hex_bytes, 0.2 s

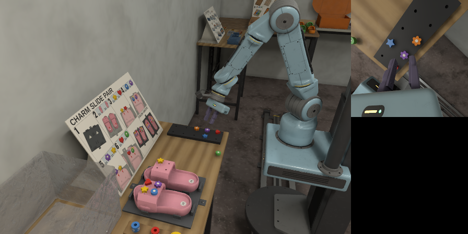R 140 607 1032, -39 87 -29, -57 1 82, 27. Base. Camera 673, 0 50 86, 100 0 0

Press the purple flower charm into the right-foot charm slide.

7E180481E800800800A13800800800
